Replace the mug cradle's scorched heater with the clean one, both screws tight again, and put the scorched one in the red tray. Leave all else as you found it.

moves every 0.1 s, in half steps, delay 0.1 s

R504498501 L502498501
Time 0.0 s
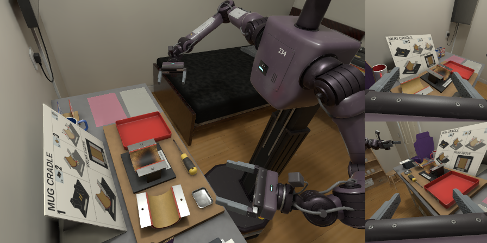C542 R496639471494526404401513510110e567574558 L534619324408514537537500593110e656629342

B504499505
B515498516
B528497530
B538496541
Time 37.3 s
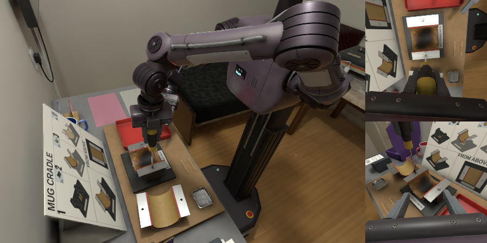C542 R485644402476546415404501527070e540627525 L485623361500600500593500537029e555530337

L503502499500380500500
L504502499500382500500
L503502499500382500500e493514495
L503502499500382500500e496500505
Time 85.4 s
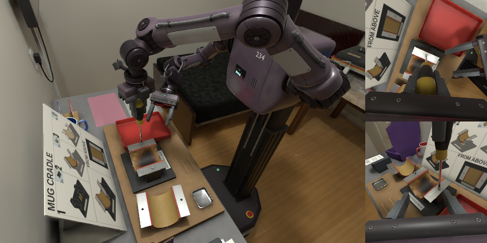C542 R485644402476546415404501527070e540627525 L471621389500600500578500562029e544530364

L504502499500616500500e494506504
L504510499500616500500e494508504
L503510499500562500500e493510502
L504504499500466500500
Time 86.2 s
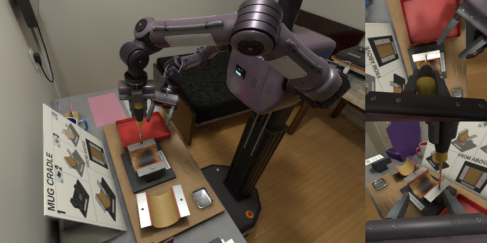C542 R485644402476546415404501527070e540627525 L470623389500600499596500529029e541535362

L504502499500382500500
L503502499500382500500e492516499
L503502499500382500500e499502504
L504502499500384500500e499502504
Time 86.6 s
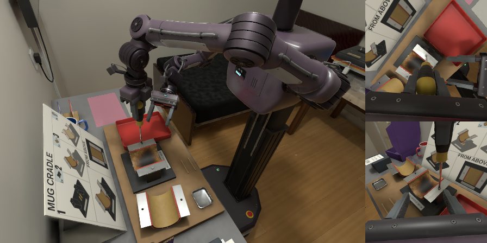C542 R485644402476546415404501527070e540626525 L470623389500600500537500593029e539540359

L504502499500384500500e499504504
L504502499500382500500e499504504
L504502499500382500500e497504503
L504502499500382500500e497504503
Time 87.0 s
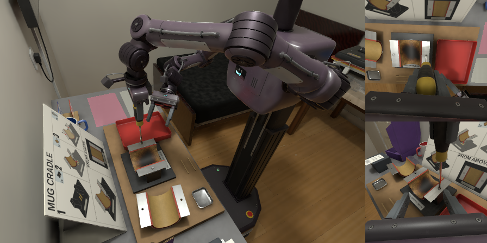C542 R485644402476546415404501527070e540627525 L471623389500600500451500587029e539539359

L503502499500382500500e499504504
L504502499500384500500e498504506
L504502499500384500500e499504504
L504502499500382500500e499502504
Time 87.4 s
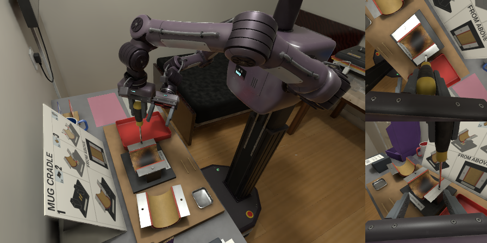C542 R485644402476546415404501527070e540627525 L471623389500600500401500517029e539539359

L503502499500382500500e496504505
L503502499500382500500e496504505
L503502499500384500500e497506503
L504502499500384500500e497506503
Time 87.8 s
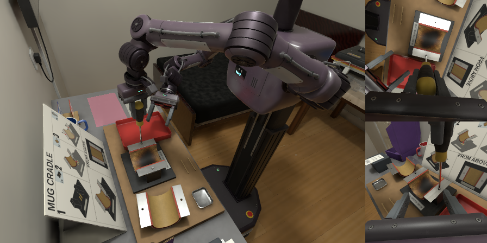C542 R485644402476546415404501527070e540627525 L471623389500600500426500433029e539539359

L504498499500408500500
L504490499500456500500
L503488499500516500500
L504490499500572500500
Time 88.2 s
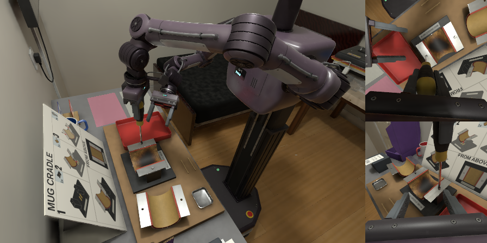C542 R485644402476546415404501527070e540627525 L471622389500600500479500402029e539540359

L506496500500604500500
L504498499499612502500
L503498499499614502500
L503498499500614500500e511476521
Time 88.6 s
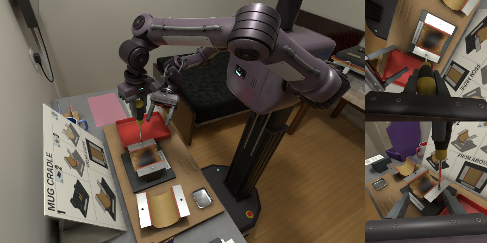C542 R485644402476546415404501527070e540627525 L471621389500600500421500438029e541536361

L503502499500614500500
L504508499500614500500e499498508
L505510498e491514495
L503506497502474501500
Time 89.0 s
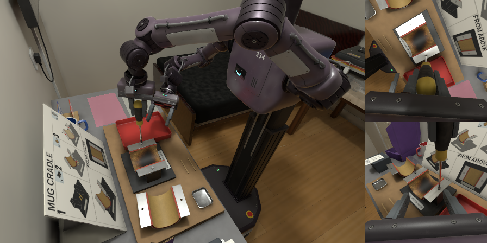C542 R485644402476546415404501527070e540626525 L471622389500600499402500522029e543532364

L503502497502416501500
L503502499500396500500
L503502499500394500500e486524497
L503502499500394500500
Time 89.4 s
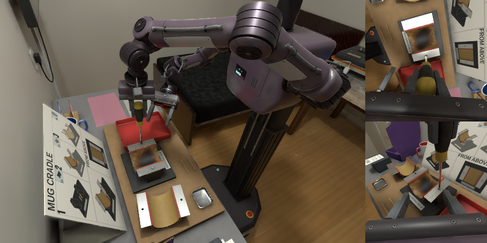C542 R485644402476546415404501527070e540626525 L471623389500600500402500478029e541537360

L504502499500392500500e491520495
L503502499502392501500e494514498
L503502497502394501500e496508501
L504502499500394500500e497504503
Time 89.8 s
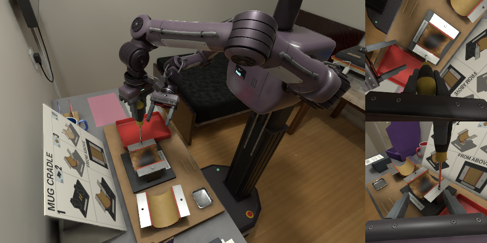C542 R485644402476546415404501527070e540627525 L471623389500600500449500414029e539540359

L504502499500416500500
L504502499500460500500
hold
hold
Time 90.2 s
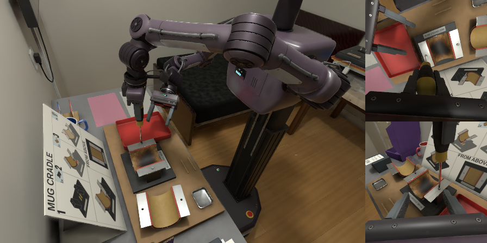C542 R485644402476546415404501527070e540626525 L471623389500600500503500400029e539540358

L504478499e504488512
L505454498499502502500e515468516
L514440486498516506500e530452500
L527440472499534508500e541446475
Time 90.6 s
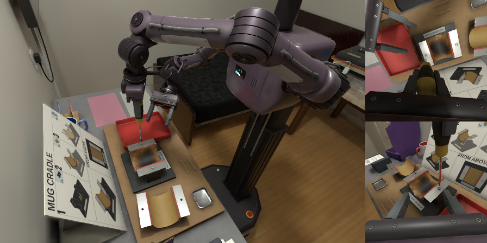C542 R485644402476546415404501527070e540627525 L470618389500600500502500400029e541537360

L542454449497558514500e554452434
L551470429492576521500
L560474416487582523500
L569474410485582524500
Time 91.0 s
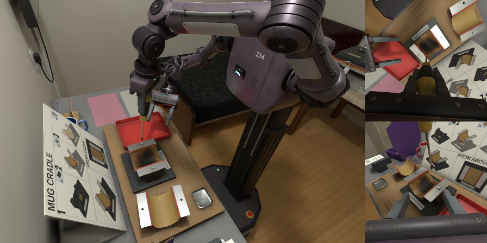C542 R485644402476546415404501527070e540627525 L478608379488599499461494408029e554525345

L573474411480584527500
L573476411473582526500
L573476411470580523500e624524415
R501500498502500501460 L571476409468580523500e628554412
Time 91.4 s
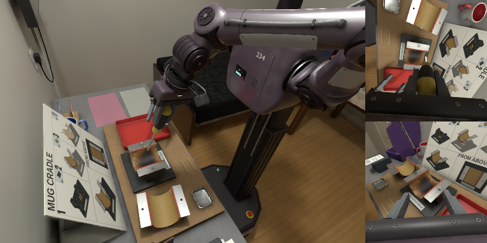C542 R485643402476546415404501527070e540627525 L493603359467594498418470451029e581521325

R491504490507508498500 L571478409466578524500e630580417
R483508483513516494500 L571480409462574522500
R476512478518520492500 L570482413461570520500
R472514477521524490500 L568482418461568520500e609640465
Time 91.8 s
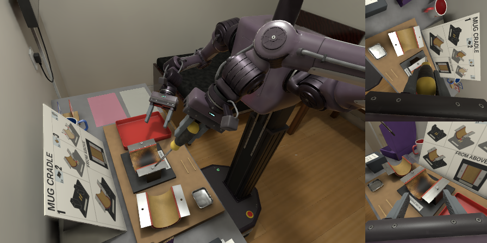C542 R483645400472551419406501533067e537628522 L509598339449586499415450514029e612538307

R468514476521526489500 L565484421459566519500e589654479
R468514476521526489500 L565486420457562518500
R473512480520524492500 L567482416454560522500
R479510486517520494500 L571480417451560523500e572600537
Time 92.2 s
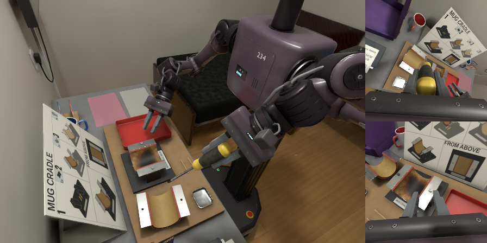C542 R476648394463566434414502551030e525634507 L523595321437577503444452568029e633569303

R486504491512514496500 L572482418449560522500e574564548
L573482416442562524500e573536552
L559482430448552521500e555512541
L543486452458536517500e542496532
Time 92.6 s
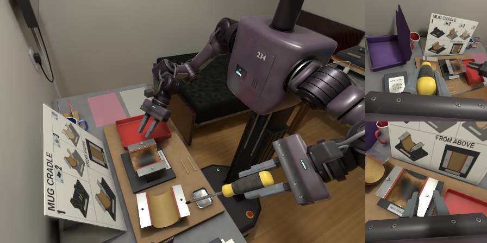C542 R473650391458572445420499560030e519636496 L539591302426566507490479597029e649586313

R499500504 L525490471472522511500e527490520
L510494489
hold
hold
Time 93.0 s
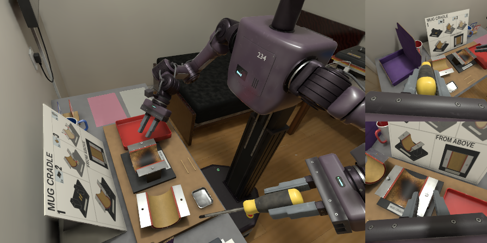C542 R473650392458572445420499560030e519636495 L545589294422562507510500600029e656586318

hold
hold
hold
L500496506500502500500
R502500505 L499496508
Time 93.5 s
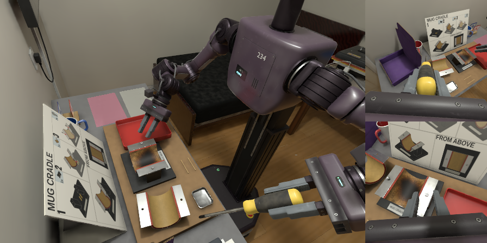C542 R473650391458572445420499560030e519636495 L545589294422562508510500600029e655586318

hold
R501498503
hold
hold
R498508499
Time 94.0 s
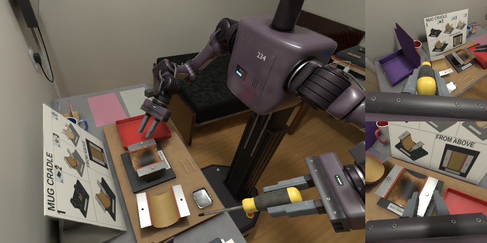C542 R473650392458572445420499560030e520636496 L545589295422562508510500599029e655586318

R494520494498502499500
R491528490
R490528488
R491524490
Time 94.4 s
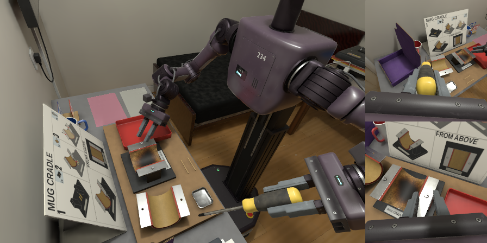C542 R471655389458572445420500560030e520636497 L545589295422562508510500599029e655586318

R494518494500502500500
R497510497
hold
hold
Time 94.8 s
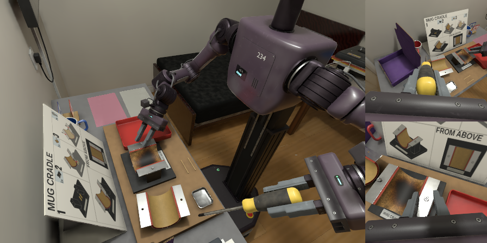C542 R469658388458573446421500561030e520636497 L545589295422562508510500599029e655586318

R501498503500500500470
hold
hold
hold
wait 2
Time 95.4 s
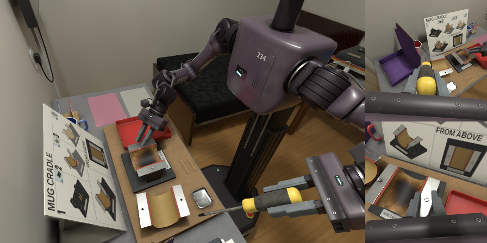C542 R469658388458573446421500561014e520636497 L545589295422562508510500599029e655586318

hold
hold
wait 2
R503498503498488499500
R503498503498476499500
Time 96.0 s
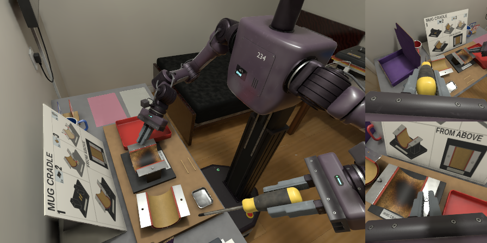C542 R469658388459573445420500560010e520636497 L545589295422562508510500599029e655586318

R504498501500472500500
R504496501500474500500
R504490501500480500500
R503484503500488500500
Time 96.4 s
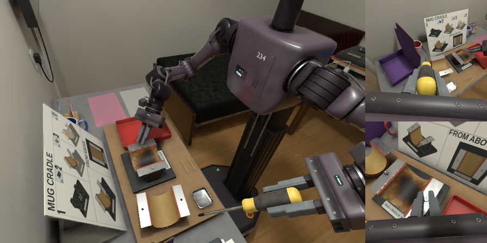C542 R470658387471572438410500543010e517634498 L545589295422562508510500599029e655586318

R502468501
R506454496500498500500
R519458477500496500500
R533466455500494500500e483504447
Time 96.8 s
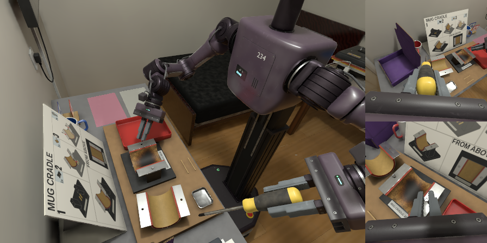C542 R471650386473572436408500539010e513632496 L545589295422562508510500599029e655586318

R549480435500492500500e490510433
R562492418500490500500e494510428 L501498503
R566498411500490500500e498510425
R567498409500488500500e500506423
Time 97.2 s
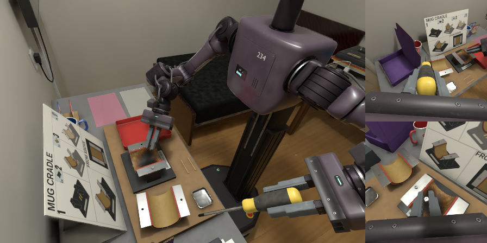C542 R483647370478573435406500533010e510633482 L545589294422562508510500599029e655585318

R570498408499488502500e503502422
R570496408497488501500e505498423
R570498408498488499500e506494424
R569500410498488499500e508488426
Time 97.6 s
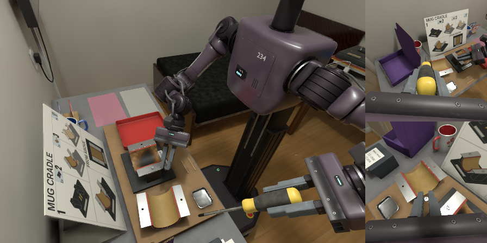C542 R498647349484572433403500524010e511634465 L545589295422562508510500599029e655586318

R561508420500490500500e507488439
R549518437500492500500e506490455
R529532466
R509538493
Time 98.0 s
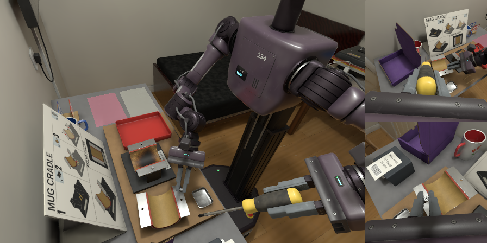C542 R510650332488573433401500517010e513631451 L545589294422562508510500599029e655586318

R498526506
hold
R501500503
hold
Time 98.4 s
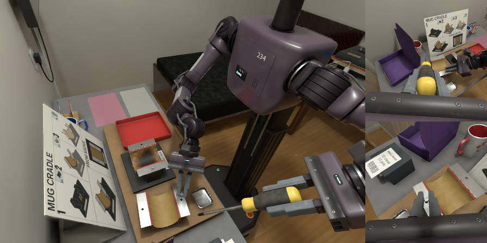C542 R510655332488573432401500517010e512632453 L545589295422562508510500599029e655586318

R501500503
R503510503497500501500
R503522503
R503522503
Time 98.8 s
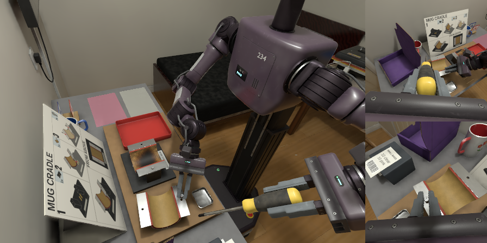C542 R511657331488572432401500517010e512632454 L545589295422562508510500599029e655586318

R501516503500498500500
R501514503
R501512503
R501506503
